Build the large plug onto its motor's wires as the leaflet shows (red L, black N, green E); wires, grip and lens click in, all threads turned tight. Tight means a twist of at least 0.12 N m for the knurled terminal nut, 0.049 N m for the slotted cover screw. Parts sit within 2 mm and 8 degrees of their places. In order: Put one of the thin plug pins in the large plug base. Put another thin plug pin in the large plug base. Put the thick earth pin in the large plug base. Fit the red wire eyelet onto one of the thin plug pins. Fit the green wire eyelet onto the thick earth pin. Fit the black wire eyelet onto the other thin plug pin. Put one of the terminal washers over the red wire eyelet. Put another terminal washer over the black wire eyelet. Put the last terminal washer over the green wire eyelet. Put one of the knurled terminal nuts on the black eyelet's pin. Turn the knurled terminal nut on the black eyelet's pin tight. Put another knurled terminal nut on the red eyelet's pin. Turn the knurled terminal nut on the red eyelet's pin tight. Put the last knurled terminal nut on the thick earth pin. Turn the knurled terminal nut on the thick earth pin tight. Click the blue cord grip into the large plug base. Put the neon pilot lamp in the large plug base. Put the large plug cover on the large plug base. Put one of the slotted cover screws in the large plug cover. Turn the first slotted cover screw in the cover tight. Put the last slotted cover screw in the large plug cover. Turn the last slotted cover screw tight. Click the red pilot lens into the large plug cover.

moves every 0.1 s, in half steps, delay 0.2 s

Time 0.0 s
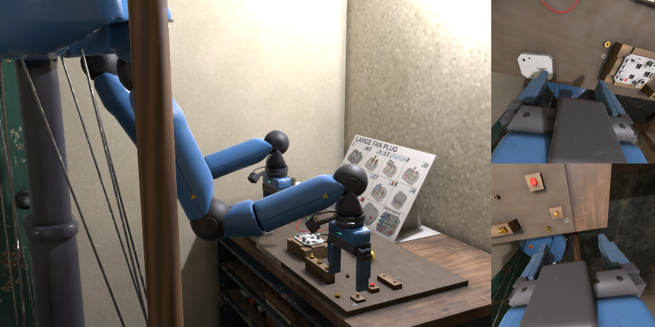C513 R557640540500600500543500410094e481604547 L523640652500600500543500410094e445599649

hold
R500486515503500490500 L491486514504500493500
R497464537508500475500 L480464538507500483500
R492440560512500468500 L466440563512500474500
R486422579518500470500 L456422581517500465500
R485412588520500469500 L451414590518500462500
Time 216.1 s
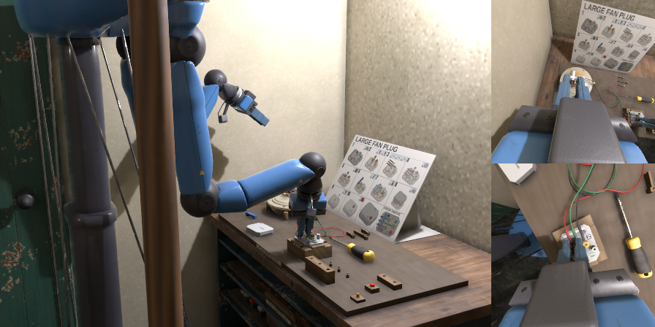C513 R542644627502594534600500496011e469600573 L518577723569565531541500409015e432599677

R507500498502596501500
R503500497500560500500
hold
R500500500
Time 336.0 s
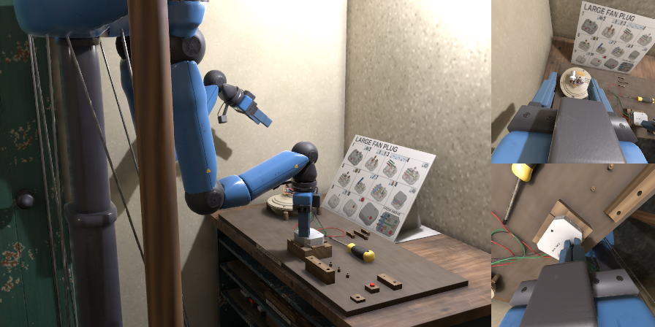C513 R541643620500600499453499412006e475599578 L518577723570564532541500409062e431599676

R502500501500616500500
R499500502500614500500
R501500503500614500500
R502500501500614500500
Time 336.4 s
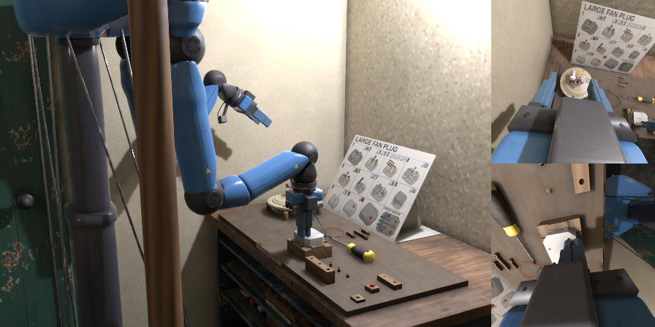C513 R541643620500600500402500480006e475599578 L518577723570564532541500409062e431599676

R500500500500606500500
R500500500501568498500
hold
hold
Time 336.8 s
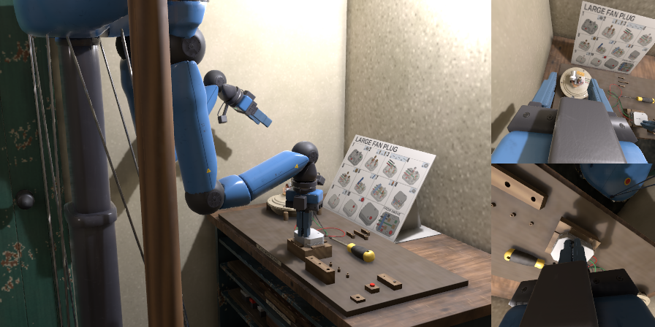C513 R541643621500600500417500556006e475599578 L518578723570564532541500409062e431599676

hold
R498500499500500500510
R499500497500500500505
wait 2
R500500500
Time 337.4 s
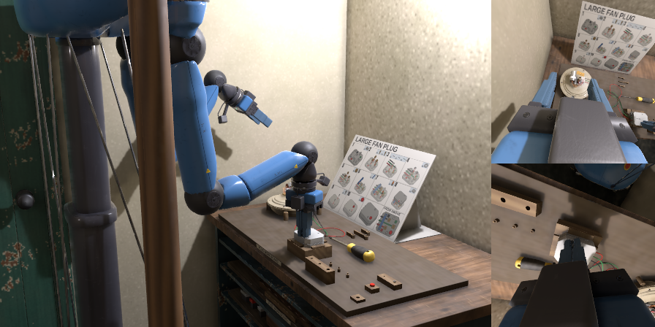C513 R541643621501600500420500560006e475599578 L518578723570564532541500409062e431599676

hold
hold
hold
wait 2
R500492500
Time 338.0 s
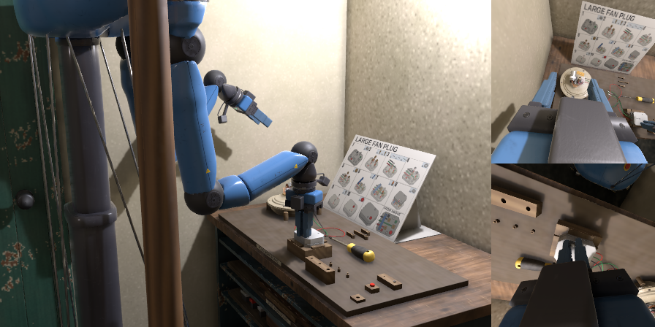C513 R541643621500600500420500560011e475599578 L518577723570564532541500409062e431599676

R503482497500496500504
R515476484500476500500
R531476468500454500500
R546480452500434500500
R558484441500420500500
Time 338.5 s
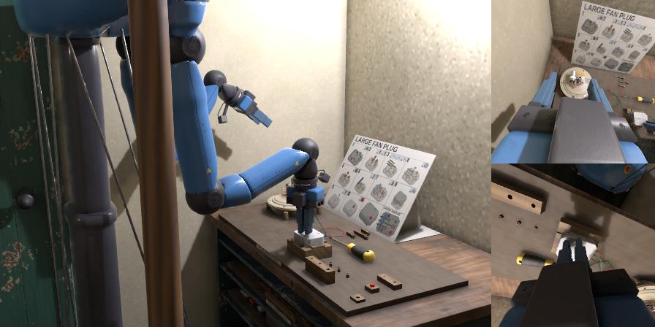C513 R543639618500600500413500549011e477599578 L518577723570564532541500409062e431599676

R561490437498414499500
R562496435498412499500
R560500435498412499500
R561500437498412499500
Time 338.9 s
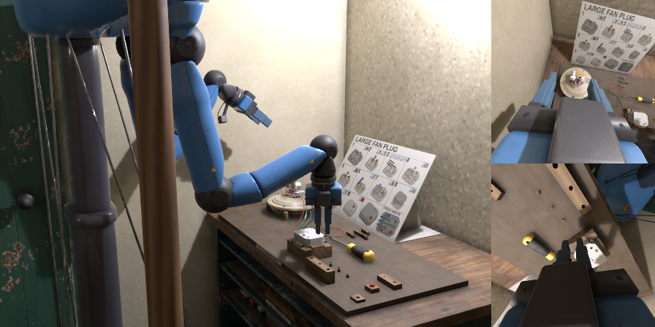C513 R554636607500600501400500499015e482598578 L518577723570564532541500409062e431599676

R561498437498412499500
R561498437500412500500
R561500437500412500500
R559502437498412499500
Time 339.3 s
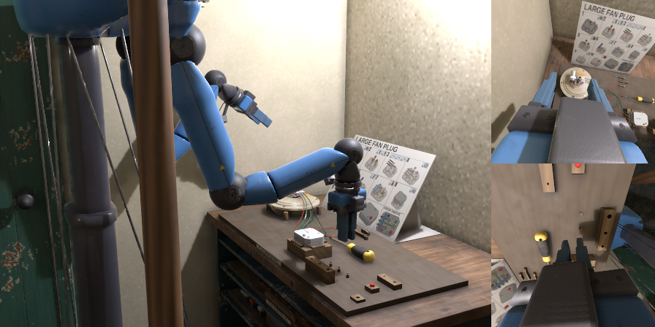C513 R569636591500600500428500431015e494595576 L518577723570564532541500409062e431599676

R557510438499412497500
R555520444501412498500
R552532447500412500500
R546542452498418499500
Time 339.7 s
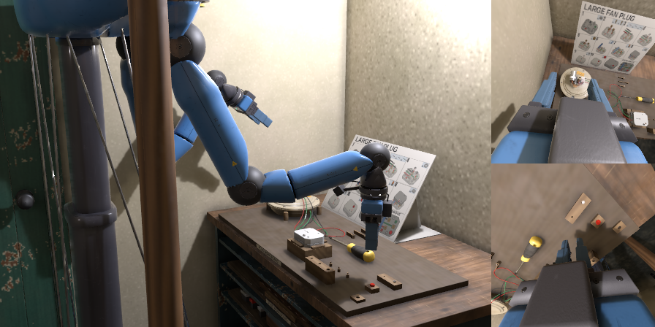C513 R582638577500600500487500401015e505591573 L518578723570564532541500409062e431599676

R533546466499442497500
R518540483501468498500
R506522495500486500500
R500506500498496499500
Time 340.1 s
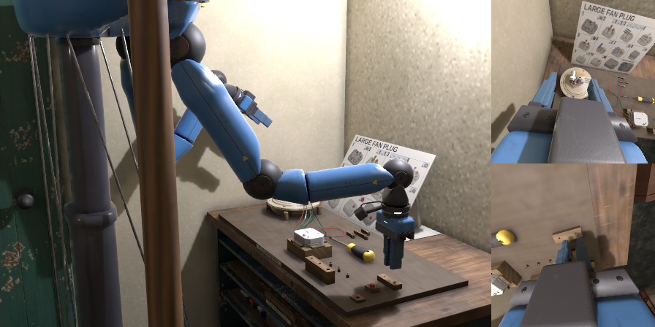C513 R591647568500600500537501407015e511587570 L518578723570564532541500409062e431599676

hold
hold
hold
hold
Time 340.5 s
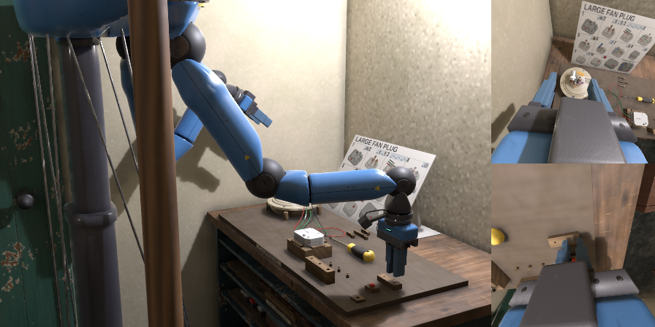C513 R591649568500600500541500409015e512587570 L518577723570564532541500409062e431599676

R498512499
R498524499
R498526499
R500518500
